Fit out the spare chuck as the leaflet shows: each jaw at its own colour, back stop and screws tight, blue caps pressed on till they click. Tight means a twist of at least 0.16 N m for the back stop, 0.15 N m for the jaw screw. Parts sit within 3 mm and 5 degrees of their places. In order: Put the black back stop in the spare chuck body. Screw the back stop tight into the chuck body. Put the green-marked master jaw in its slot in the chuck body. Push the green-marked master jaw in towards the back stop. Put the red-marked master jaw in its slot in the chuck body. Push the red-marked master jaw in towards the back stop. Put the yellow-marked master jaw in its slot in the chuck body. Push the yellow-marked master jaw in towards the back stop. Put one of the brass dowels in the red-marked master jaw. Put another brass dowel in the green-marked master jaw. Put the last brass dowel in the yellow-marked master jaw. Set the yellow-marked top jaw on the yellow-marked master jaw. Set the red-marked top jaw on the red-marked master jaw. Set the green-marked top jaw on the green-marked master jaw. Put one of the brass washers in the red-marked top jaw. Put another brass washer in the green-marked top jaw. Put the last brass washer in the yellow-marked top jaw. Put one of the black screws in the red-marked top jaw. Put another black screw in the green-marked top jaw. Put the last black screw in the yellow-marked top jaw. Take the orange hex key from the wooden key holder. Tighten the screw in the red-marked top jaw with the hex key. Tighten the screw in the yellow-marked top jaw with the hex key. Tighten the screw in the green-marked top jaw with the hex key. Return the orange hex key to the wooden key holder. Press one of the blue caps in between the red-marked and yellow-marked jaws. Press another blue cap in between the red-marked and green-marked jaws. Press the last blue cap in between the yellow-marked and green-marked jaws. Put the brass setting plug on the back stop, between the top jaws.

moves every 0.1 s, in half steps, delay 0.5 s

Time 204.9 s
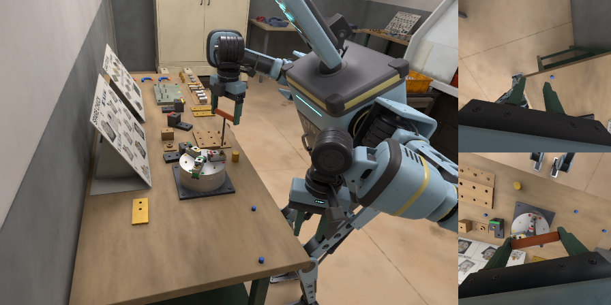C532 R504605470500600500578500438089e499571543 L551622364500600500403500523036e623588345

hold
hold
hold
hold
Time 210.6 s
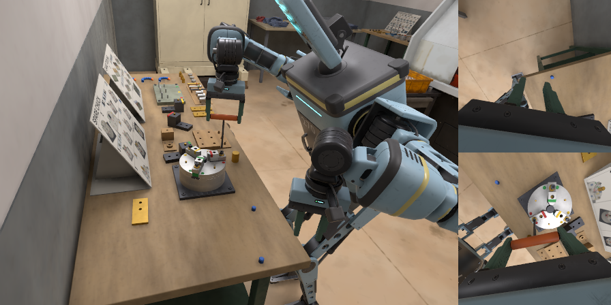C532 R503607469500600500400500493089e502560545 L551622364500600500403500523036e623588345

R502498502500384502500
R501498504500384500500
R499498504502384500500e495518497
R500496502500384500500
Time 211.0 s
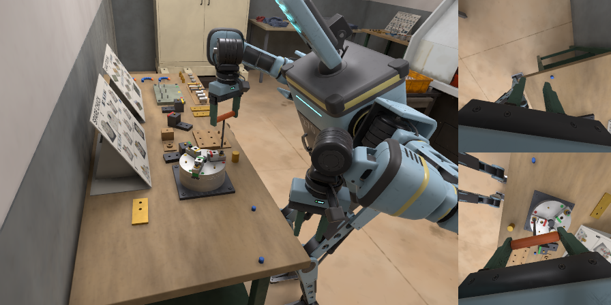C532 R504607469501600500440500420089e501565544 L551622364500600500403500523036e623588345

R500496502500386500500
R498496502500386500500e495518497
R498498500500384500500
R498498500500410500500e499506494
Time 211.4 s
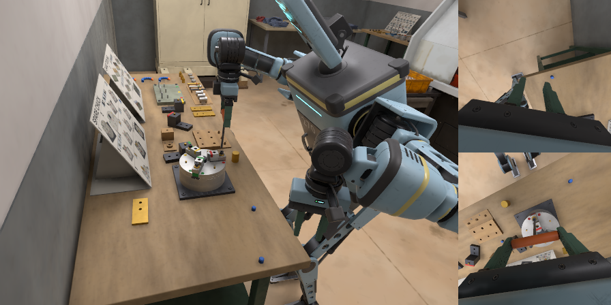C532 R504606469500600500521500402089e499569544 L551622364500600500403500523036e623588345

R500500500500456500500
hold
R500500500500498500500
hold
